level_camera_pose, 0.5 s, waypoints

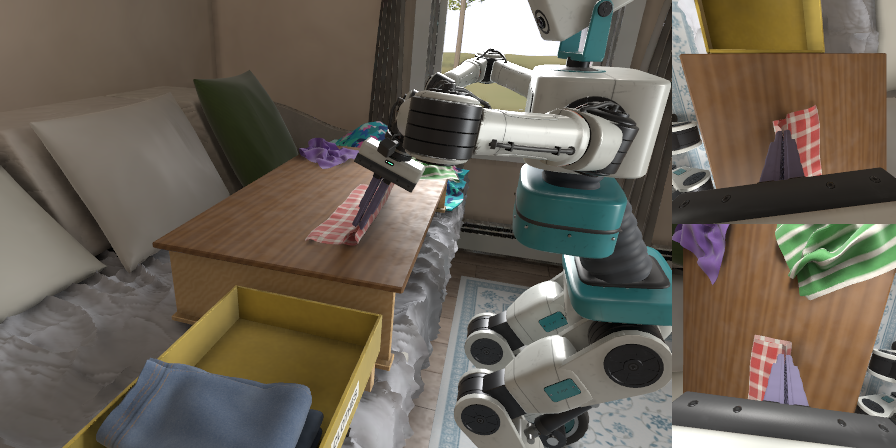R 170 377 1258, -38 92 12, 87 40 -29, 2. L 59 379 917, -37 92 13, -87 -39 29, 2. Base. Camera 1184, 1 39 92, 100 -2 0
R542594565462592512587540471002 L515595479463592513413461529002 B500500500

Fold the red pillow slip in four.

R550600562458589514585545472000 L522601476457589514415455528000
